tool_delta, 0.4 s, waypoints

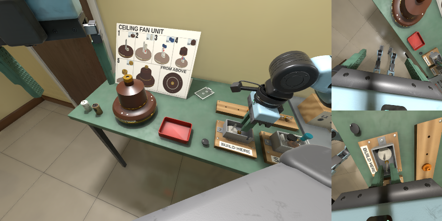R 278 358 246, 1 100 0, 32 -1 95, 18. L -162 130 181, 0 100 0, 95 0 30, 110. Base. Camera 440, 0 75 66, 100 0 0

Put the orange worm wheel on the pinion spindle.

R493517471 B500500500
